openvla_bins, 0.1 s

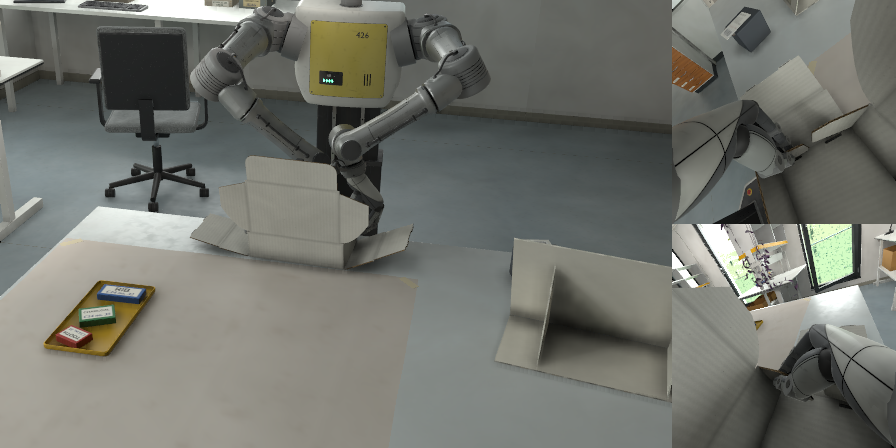R -203 15 2042, -9 87 -48, -99 -4 12, 0, tips 17 43 133, 19 57 135, 7 57 134, -11 55 130. L 50 15 2075, -34 84 43, -92 -38 2, 0, tips 17 -42 134, 24 -56 136, 6 -56 135, -11 -55 132. Base. Camera 975, 3 -90 -44

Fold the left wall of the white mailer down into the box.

128 128 128 128 128 128 0 128 128 128 128 128 128 128 128 128 128 128 128 128 128 128 128 128 128 1 128 128 128 128 128 128 128 128 128 128 128 128 128 128 128
